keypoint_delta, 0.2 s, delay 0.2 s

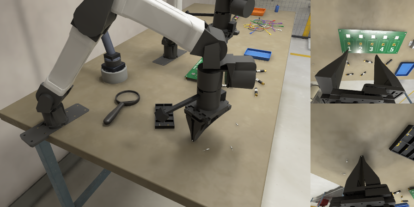R 95 424 449, 6 100 5, -58 0 82, 2. L 188 330 839, 0 100 5, 61 -4 79, 75. Camera 436, -1 57 82, 100 2 0

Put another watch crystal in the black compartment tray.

R500494500494500505499499497
